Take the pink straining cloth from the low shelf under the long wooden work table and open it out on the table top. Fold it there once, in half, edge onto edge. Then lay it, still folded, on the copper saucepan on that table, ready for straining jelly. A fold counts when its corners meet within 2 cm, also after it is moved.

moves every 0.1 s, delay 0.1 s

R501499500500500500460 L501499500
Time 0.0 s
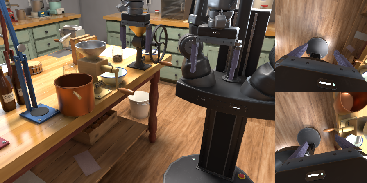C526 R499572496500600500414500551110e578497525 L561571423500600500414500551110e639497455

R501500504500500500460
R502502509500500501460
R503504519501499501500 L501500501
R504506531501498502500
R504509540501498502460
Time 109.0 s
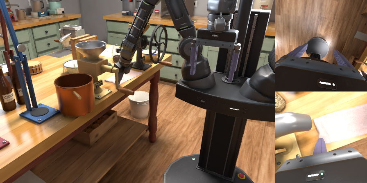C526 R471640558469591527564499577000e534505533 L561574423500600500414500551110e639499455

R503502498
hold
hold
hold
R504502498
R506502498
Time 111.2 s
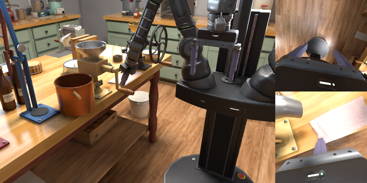C526 R479640556469591526564499577000e540503533 L561574423500600500414500551110e639499455

R489490504502492500500
R485492505503489499500
R484494506502489499500
R486497505501492500500
R489500505501495500500
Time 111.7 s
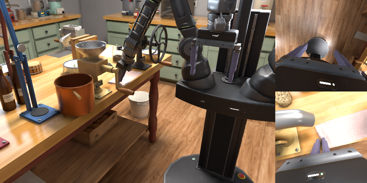C526 R472636558466591524551496586020e539503533 L561574423500600500414500551110e639499455

R492503505
R494506504
R497507502
R499506501
R500503500
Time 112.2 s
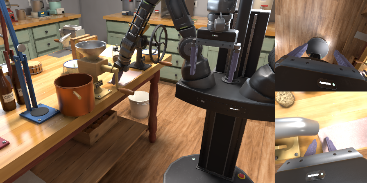C526 R468639560466591523548496588038e534505534 L561574423500600500414500551110e639499455

hold
hold
hold
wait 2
R501499501
hold
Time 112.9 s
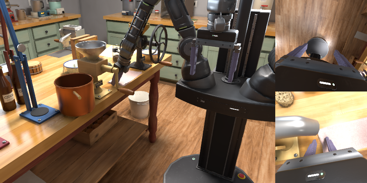C526 R468640560466591523548496588038e533505534 L561574423500600500414500551110e639499455

hold
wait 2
R500500500
hold
R501500500
R501500500
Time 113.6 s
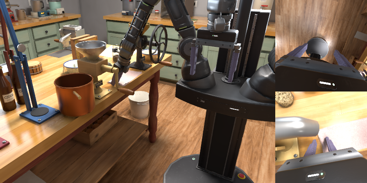C526 R468640560466591523548496588038e533505534 L561574423500600500414500551110e639499455

R501501501
R501500501500500500462
R501500500
hold
hold
